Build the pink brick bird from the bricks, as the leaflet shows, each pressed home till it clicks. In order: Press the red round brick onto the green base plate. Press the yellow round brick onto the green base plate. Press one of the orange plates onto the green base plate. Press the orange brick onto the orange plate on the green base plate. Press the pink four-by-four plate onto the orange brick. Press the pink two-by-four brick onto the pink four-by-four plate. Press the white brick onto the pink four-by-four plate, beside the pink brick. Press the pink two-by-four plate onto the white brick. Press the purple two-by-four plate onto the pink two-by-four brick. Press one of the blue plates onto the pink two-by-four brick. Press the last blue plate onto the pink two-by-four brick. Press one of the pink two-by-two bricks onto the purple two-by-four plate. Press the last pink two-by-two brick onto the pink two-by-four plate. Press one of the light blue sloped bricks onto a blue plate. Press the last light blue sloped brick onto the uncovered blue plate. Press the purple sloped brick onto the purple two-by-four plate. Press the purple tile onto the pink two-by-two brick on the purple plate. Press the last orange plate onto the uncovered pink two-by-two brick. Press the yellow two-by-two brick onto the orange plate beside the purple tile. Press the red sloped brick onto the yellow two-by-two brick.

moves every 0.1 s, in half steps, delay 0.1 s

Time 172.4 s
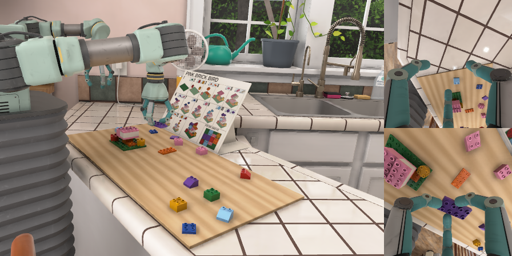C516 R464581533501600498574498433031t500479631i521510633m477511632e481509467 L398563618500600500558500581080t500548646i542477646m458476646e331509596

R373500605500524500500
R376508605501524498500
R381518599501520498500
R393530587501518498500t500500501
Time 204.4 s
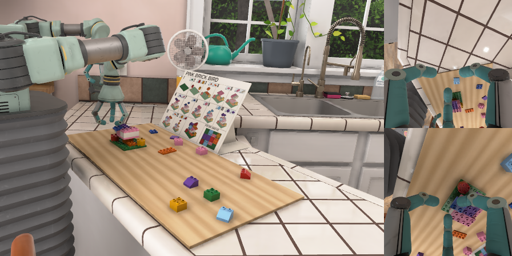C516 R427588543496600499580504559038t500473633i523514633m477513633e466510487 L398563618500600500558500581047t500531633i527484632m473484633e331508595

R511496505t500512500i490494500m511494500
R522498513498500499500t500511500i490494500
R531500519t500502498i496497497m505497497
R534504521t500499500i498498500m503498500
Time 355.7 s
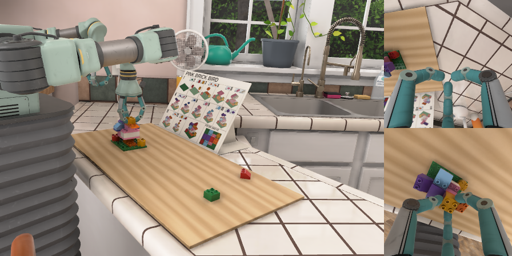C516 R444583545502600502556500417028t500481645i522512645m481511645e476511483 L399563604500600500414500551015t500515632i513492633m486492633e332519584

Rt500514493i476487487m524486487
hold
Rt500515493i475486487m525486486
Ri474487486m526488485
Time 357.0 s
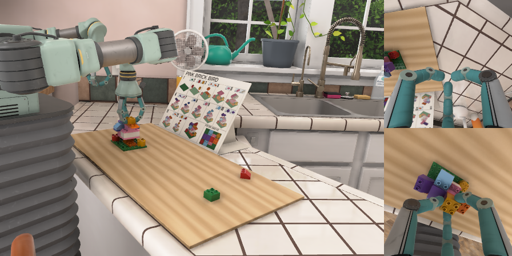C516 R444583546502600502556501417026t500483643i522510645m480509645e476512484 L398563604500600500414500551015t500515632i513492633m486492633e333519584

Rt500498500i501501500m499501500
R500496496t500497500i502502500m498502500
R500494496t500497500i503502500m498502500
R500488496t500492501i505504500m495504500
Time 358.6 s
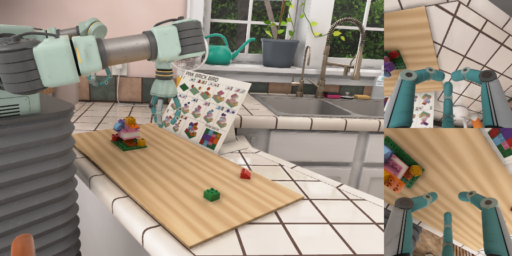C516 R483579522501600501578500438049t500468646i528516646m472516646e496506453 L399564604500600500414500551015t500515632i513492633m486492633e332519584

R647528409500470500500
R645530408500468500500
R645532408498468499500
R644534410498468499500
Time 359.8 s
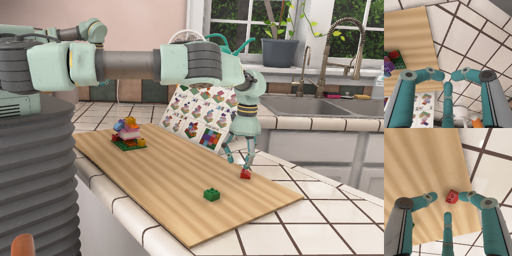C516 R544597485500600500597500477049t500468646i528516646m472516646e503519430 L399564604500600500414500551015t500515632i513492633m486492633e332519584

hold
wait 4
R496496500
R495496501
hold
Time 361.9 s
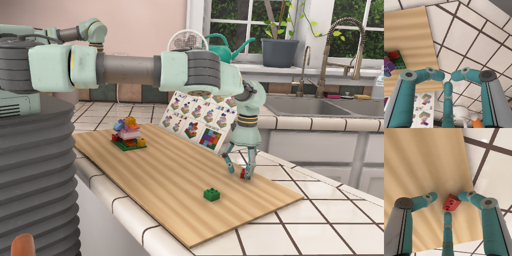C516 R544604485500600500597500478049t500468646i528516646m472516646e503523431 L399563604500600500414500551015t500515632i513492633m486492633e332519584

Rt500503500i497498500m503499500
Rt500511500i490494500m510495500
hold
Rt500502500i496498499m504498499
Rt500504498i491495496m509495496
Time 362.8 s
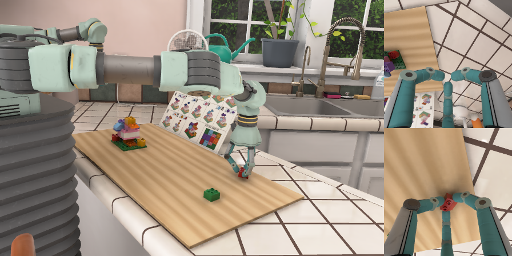C516 R544604485500600500597500478024t500484642i521507645m479508644e503523431 L399564604500600500414500551015t500515632i513492633m486492633e332519584

Rt500505498m520494491
hold
hold
R488486504502512501500
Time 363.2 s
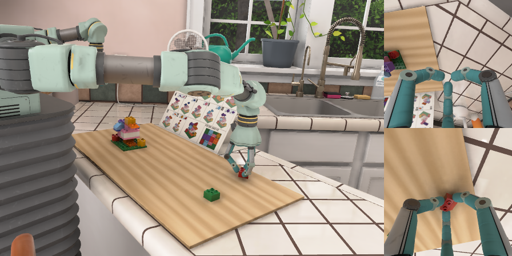C516 R544604485500600500597500478024t500484643i521507645m479508644e503523431 L399564604500600500414500551015t500515632i513492633m486492633e332519584

R474472512502526501500
R451460526502552501500
R429454539501576503500i480495490
R415454547501592503500
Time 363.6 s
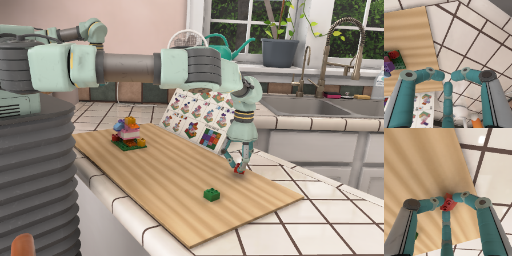C516 R538599489500600501590501456024t500484643i521507645m479508644e503520430 L399563604500600500414500551015t500515632i513492633m486492633e332519584

R411456551501600503500
R409458550501602503500i480495491
R408462552501604503500
R408462552502604504500m520495491
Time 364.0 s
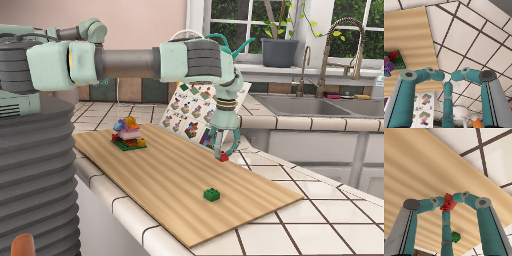C516 R524593497499600502553502415024t500484643i521507645m479508644e502516431 L399564604500600500414500551015t500515632i513492633m486492633e332519584

R408466552501604505500
R409466550501604505500
R409466550499604506500
R408468552499604506500i480496491
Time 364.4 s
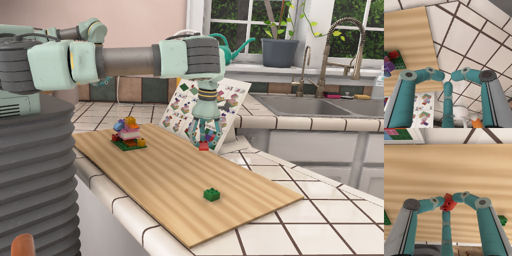C516 R509588506498600503498503400024t500484643i521507645m479508644e502515435 L399564604500600500414500551015t500515632i513492633m486492633e332519584

R408468552499606506500
R408470552499606506500
R409470550499606506500
R409472550499604506500
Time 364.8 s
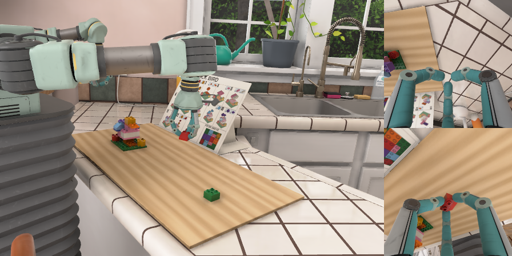C516 R494583515497600504443501418024t500484643i520507645m479508644e500514442 L399564604500600500414500551015t500515632i513492633m486492633e332519584

R408472552499604506500
R408472552499604506500m521495491
R408472552498604508500
R409474550498604508500
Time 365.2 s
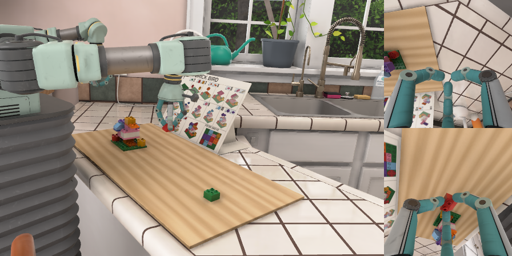C516 R480579524496600505407498463024t500484643i521507645m479508645e497515452 L399564604500600500414500551015t500515632i513492633m486492633e332519584

R409476550498604508500
R409476550498606508500
R408478552498606508500
R408478552497606510500
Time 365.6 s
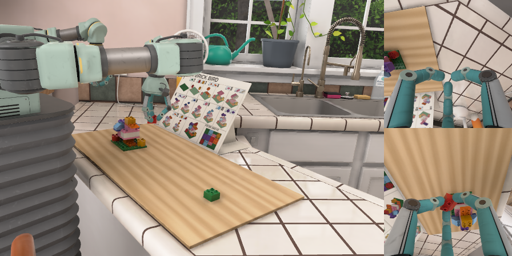C516 R465575532495600506402494520024t500484643i521507645m479508645e493517462 L399564604500600500414500551015t500515632i513492633m486492633e332519584

R409482550497604510500
R413486548497600510500
R420492543498592508500i479496491
R440500534499572506500
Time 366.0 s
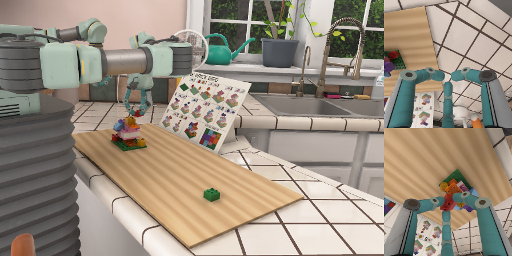C516 R450573541494600507429491570024t500484643i520507645m479508645e486520474 L399564604500600500414500551015t500515632i513492633m486492633e332519584

R459504522500550504500
R478506510501528503500m521495490
hold
Rt500504498
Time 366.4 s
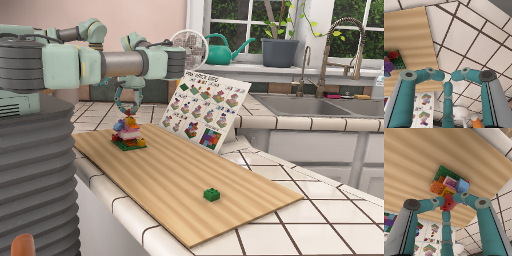C516 R445574544494599508446490584024t500484643i520507645m479508645e483522478 L399564604500600500414500551015t500515632i513492633m486492633e332519584

hold
Ri479496490
Rm522496490
hold
hold
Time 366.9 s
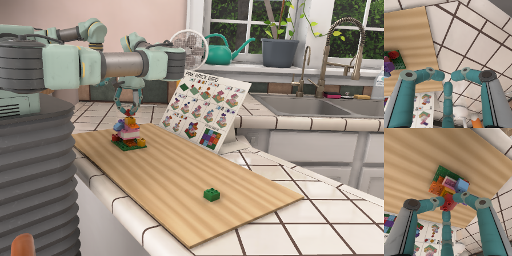C516 R445574544494599508447490584024t500484642i521507645m479509645e483522478 L399564604500600500414500551015t500515632i513492633m486492633e332519584

R503496495
R504496493
hold
hold
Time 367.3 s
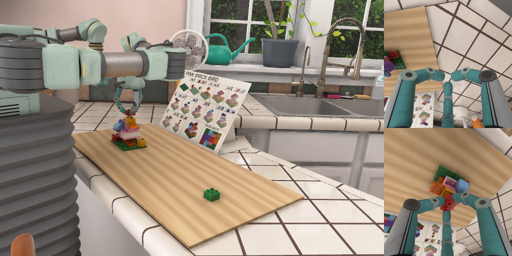C516 R445574544494599508447490584024t500484642i521507645m479509645e483522477 L399564604500600500414500551015t500515632i513492633m486492633e332519584

hold
R499498497
Ri478497490
hold
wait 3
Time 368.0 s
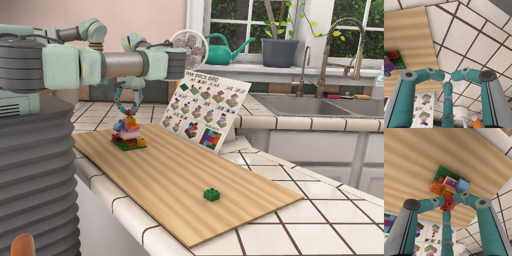C516 R445574544494599508447490584024t500484642i520507645m479509645e483522477 L399564604500600500414500551015t500515632i513492633m486492633e332519584

R500504496498502499500
R500508496
R499510497
R499508497498500499500
R499506497
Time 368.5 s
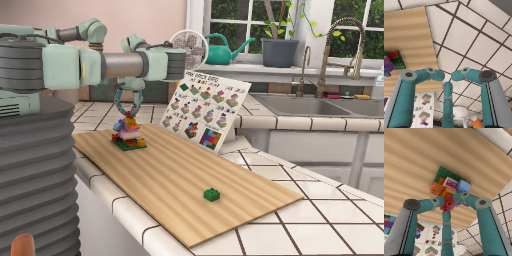C516 R445576544494600507447491584024t500484642i520507645m479509645e483523478 L399564604500600500414500551015t500515632i513492633m486492633e332519584

hold
R499502497
hold
Rt500503499
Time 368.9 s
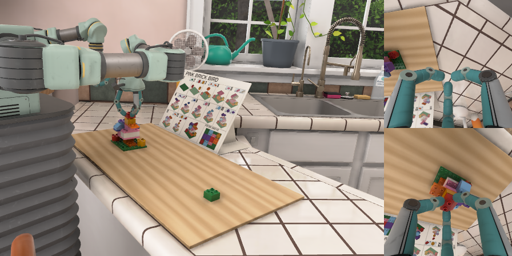C516 R445576544495600507447491584024t500484642i520507645m479508645e482523478 L399564604500600500414500551015t500515632i513492633m486492633e332519584

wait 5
R499506497498498499500
R498512499496498500500
R498520499
R497526501496498500500
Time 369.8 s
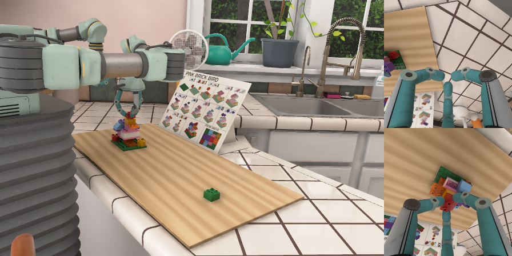C516 R445577544495600506446492584024t500484643i520507644m479508644e482523478 L399563604500600500414500551015t500515632i513492633m486492633e332519584

R498528499
R498526499t500506497i482494492m519494492
Rm518494493
hold
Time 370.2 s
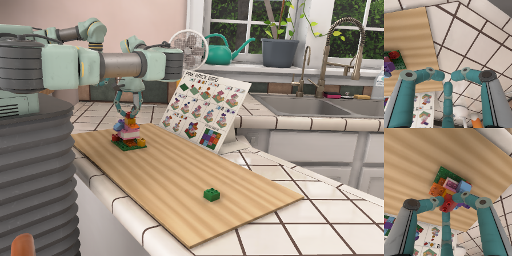C516 R445578544495600505446493584024t500484643i521506643m479506643e481524479 L399563604500600500414500551015t500515632i513492633m486492633e333519584

Rm519495493
hold
Ri481497492
Rm519496493
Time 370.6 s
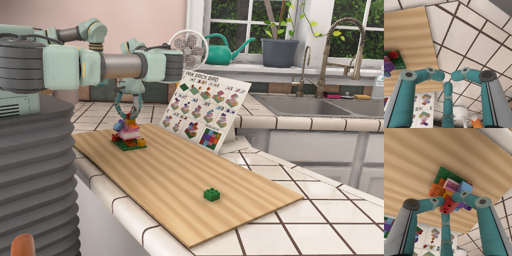C516 R445579544495600505446493584024t500484643i521505643m479506643e481524479 L399564604500600500414500551015t500515632i513492633m486492633e332519584

R499510497
R499514497i481497493
R498514499
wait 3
R501506494t500503499i490498497m510498497
R503500490t500499500i499500500m501500500
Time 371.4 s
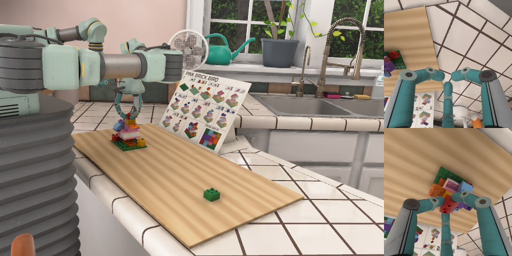C516 R445579544495600505446493584024t500483643i521505643m479506643e481524479 L399563604500600500414500551015t500515632i513492633m486492633e333519584

R505498489t500498500i501501500m499501500
R506498487t500497500i502501500m498501500
R506494487t500496500i503502500m497502500
R505488489t500490502i507506501m493506501
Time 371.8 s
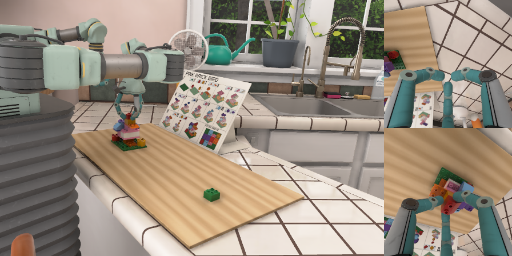C516 R446579543495600504446494584030t500480643i524507644m476507644e482524478 L399564605500600500414500551015t500515632i513492633m486492633e332519584

R501472491t500480503i514513502m486512502
R500456493t500472503i520517502m480516502
R501440487t500477502m484513502
R507430474499496497500t500486501i510508501m490508501
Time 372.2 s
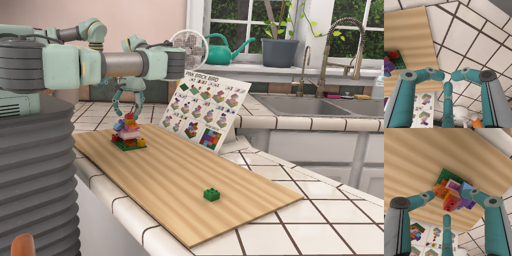C516 R446574542495600504446493584077t500453646i541522646m459522646e483521477 L399564604500600500414500551015t500515632i513492633m486492633e332519584

R514424438498492496500i504504500m496504500
R520418405498486496500
R525418377496484495500t500499500
R528424365496482495500
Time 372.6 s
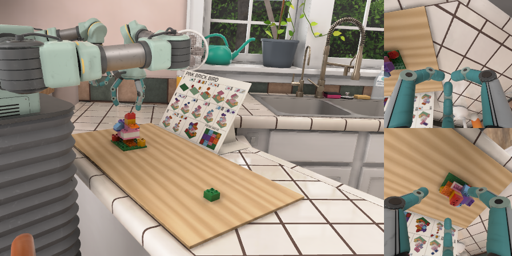C516 R449562530497600503441496580088t500448647i545526646m455526646e488512469 L399564604500600500414500551015t500515632i513492633m486492633e332519584

R528436365494482494500
R525450375493482496500
R518472401495486497500
R513490433497490498500
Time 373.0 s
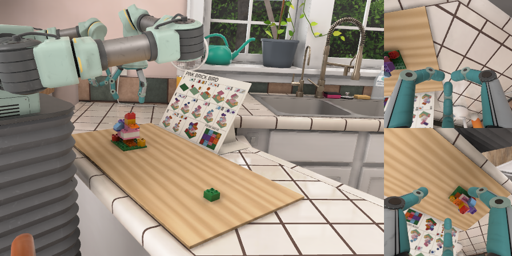C516 R453553510500600501433499574088t500448647i545526646m455526646e495505454 L399563604500600500414500551015t500515632i513492633m486492633e332519584

R507500462
hold
hold
hold
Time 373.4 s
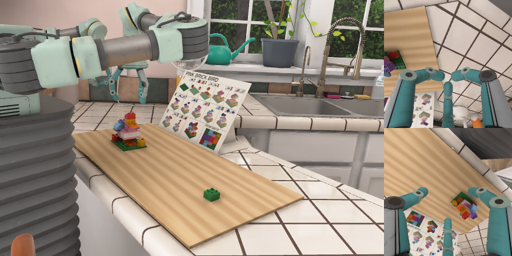C516 R454553505500600500432500573088t500448647i545526646m455526646e496505450 L399564604500600500414500551015t500515632i513492633m486492633e332519584

hold
hold
hold
hold
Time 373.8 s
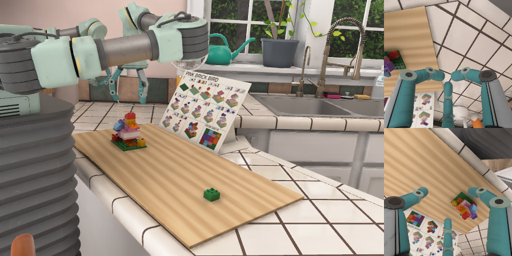C516 R454553505500600500432500573088t500448647i545526646m455526646e496505450 L399564604500600500414500551015t500515632i513492633m486492633e332519584

hold
hold
hold
hold
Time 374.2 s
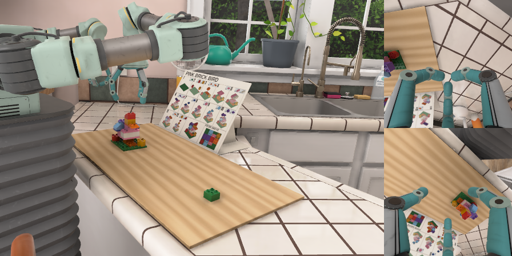C516 R454553505500600500432500573088t500448647i545526646m455526646e496505450 L399564604500600500414500551015t500515632i513492633m486492633e332519584

done
